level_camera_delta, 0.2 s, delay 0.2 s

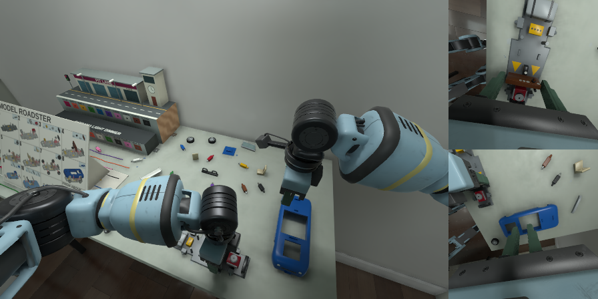R 152 405 281, 0 100 1, 37 -1 93, 17. L -11 545 206, 0 100 1, 37 -1 93, 73. Base. Head 0 42. Camera 575, 0 67 74, 100 0 0

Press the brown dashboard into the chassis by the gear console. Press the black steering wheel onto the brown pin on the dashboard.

R500501500 L498485500 B500500500
